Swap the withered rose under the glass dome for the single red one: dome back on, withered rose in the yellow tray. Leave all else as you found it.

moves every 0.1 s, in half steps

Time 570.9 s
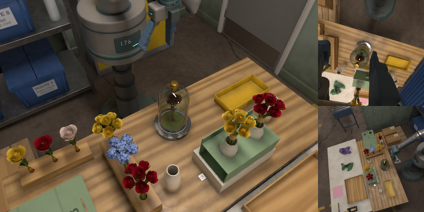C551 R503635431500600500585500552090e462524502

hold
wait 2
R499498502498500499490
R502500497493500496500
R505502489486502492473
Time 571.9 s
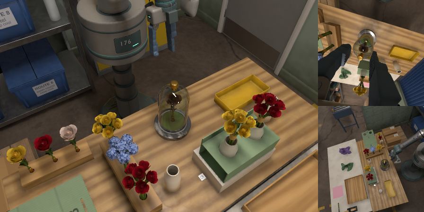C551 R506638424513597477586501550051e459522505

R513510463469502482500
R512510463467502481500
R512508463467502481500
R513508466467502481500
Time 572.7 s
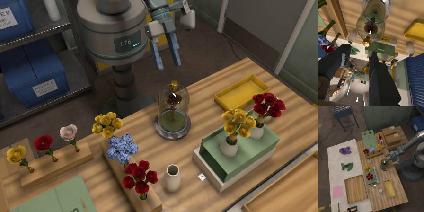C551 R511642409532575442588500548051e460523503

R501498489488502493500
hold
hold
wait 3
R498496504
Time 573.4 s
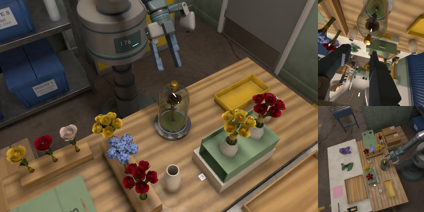C551 R511642409533572439588500547051e460524502

hold
hold
hold
R504520493
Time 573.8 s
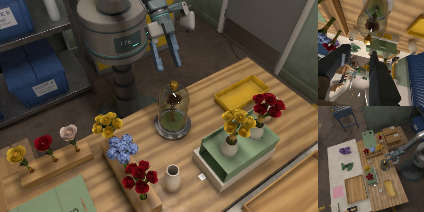C551 R511642409533572439588500547051e460523502

R509542484
R513558475
R512560474
R506550476
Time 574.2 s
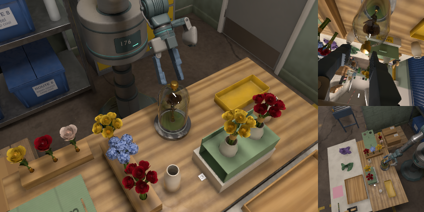C551 R514655403533573440588500547051e466530492

R501536482
R499518490
hold
hold
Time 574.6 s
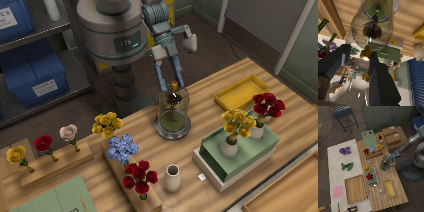C551 R514658401533572439588500547051e468533487

R498498504500502500460
R499498502500502500460
R499498502500500500460
R499496502500500500460
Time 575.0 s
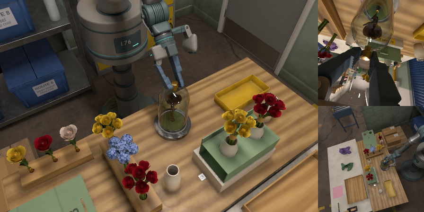C551 R514658401533572439588500547027e468533487

R498498504500500500473
hold
hold
hold
R499474502
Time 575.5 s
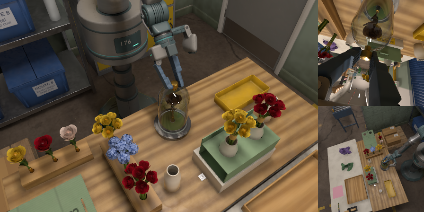C551 R514658401533573439588500547027e468533487

R499446502
R500410500
R496394503
R499400502
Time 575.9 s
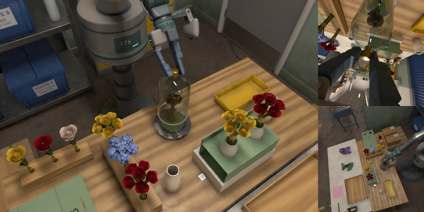C551 R514641401532573440588499547027e463526496

R500418500
R501430498
R500418500
R499398502
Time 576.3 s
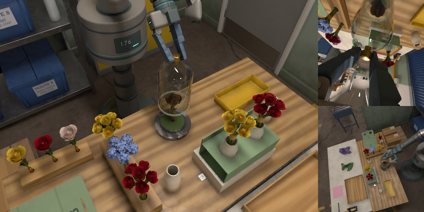C551 R514625401533573440588499547027e458522505

R514390503499496502500
R538394502497494501500
R564418501498490499500
R581444502498488499500
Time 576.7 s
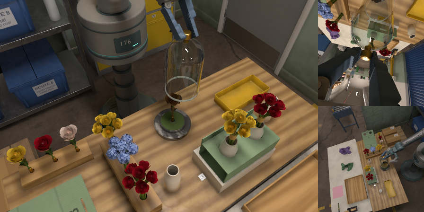C551 R523606401535573442586500551027e455519512

R590486502498486499500
R591524502498486499500
R584558503498486499500
R575576504498488499500
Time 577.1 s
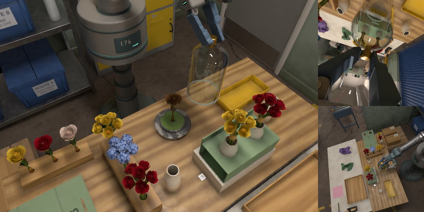C551 R542613401541573445581500559027e464523506

R560590509500490500500
R546596512500492500500
R533602513500494500500
R526606516500496500500
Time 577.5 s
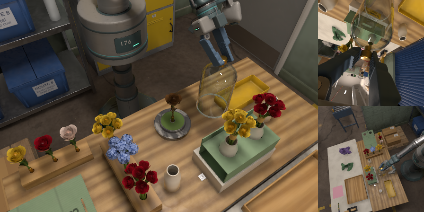C551 R552634402544572447577500563027e474530497

R521608515502496501500
R517608514
R509600511500498503500
R500588506
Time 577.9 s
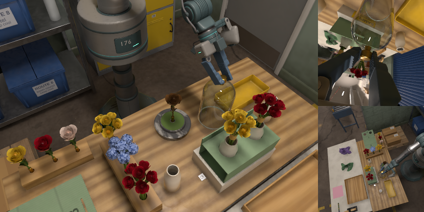C551 R556656404544573448576500565027e484539488

R495564503500500500500
R495542503
R495518503
R496504502
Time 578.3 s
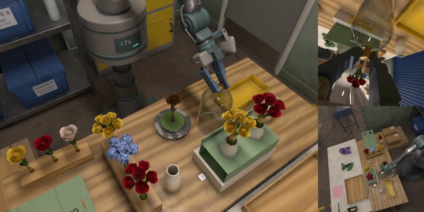C551 R556665404545572447576500565027e487545484

hold
hold
R499498502500500500521
R499500502
hold
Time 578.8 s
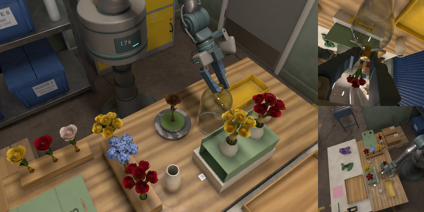C551 R556665404545573448576500565030e488545484

hold
hold
R494486510
R490468523500498500500
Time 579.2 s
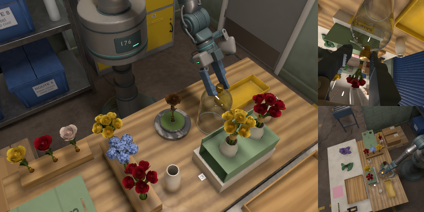C551 R556665405545573448576500565048e487544484

R478458534
R465466541500500500490
R449494543
R432526544500502503484
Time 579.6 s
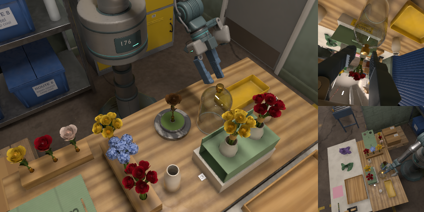C551 R551658411545572448576500565039e482537490

R422548544500504503500
R418558545500506503500
R415562543500506503500
R415566538499506502500
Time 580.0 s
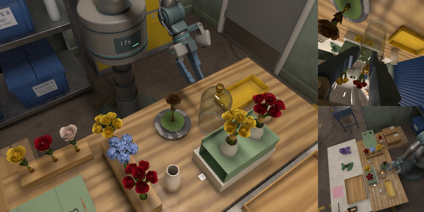C551 R533671422542573446578501563030e481538488

R416568526496508502500
R416570514494510501497
R418564490491514498497
R423554465485516496497
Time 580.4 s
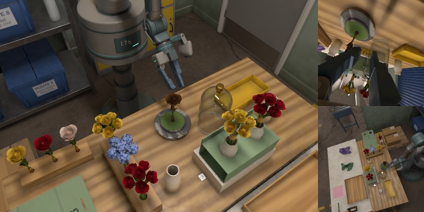C551 R516685424538571441582504557027e482547477

R438538453484514495500
R455524460488512496500
R474512477492508497500
R490502493
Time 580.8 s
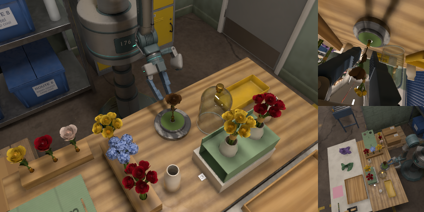C551 R506692416535564432587506550027e480556467

R497498501
hold
R500498500
R504504491
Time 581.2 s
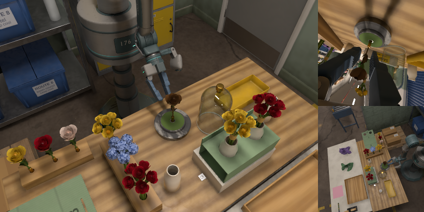C551 R506692415535564431587506549027e480557466

R511514476
R518522462
R522526452
R521524454
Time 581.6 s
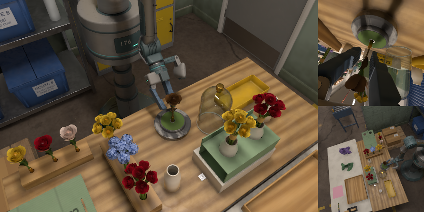C551 R510697407535564431587506549027e481562463

R518520459
R510512466
R504506472
R499502483
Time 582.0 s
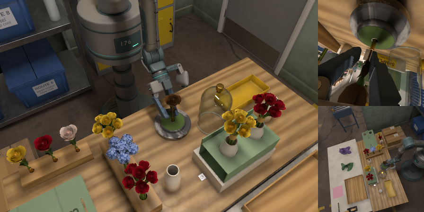C551 R512700399535564431587506549027e481566460

R500500493
hold
R499498502500500500479
hold
hold
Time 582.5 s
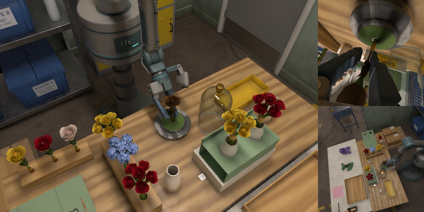C551 R512700399535564431587506549015e481566460

hold
hold
hold
R500476500498500499497
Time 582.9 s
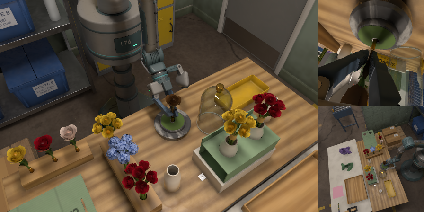C551 R512700399535564432587506549007e481566460

R501450503
R500426507501498503500
R501414517504494505500
R503402535507486512500
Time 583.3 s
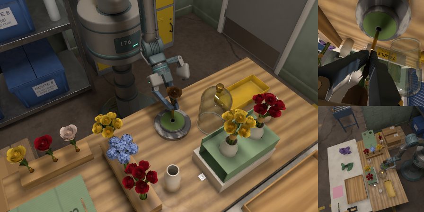C551 R512687400535565433586506551007e477554467

R503396556508478517500
R504390568509472522500
R503390571508470525500
R507400568506468528500
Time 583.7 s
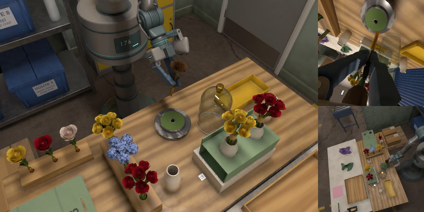C551 R512666413536574443574515566007e469533487

R510418563507464532500
R516448551508466534500
R519474538507470533500
R523498531510470535500
